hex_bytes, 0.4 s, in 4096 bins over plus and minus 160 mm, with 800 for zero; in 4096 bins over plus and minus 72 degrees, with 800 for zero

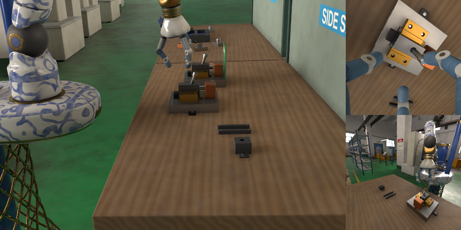R 13 290 1280, 14 98 12, 99 -13 -3, 64, tips 0 -40 146, 34 20 147, -34 20 146. Base. Camera 449, -2 35 94, 100 5 0

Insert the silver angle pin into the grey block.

7D675279274583E7FA8BC800800800800800800800800800800800800
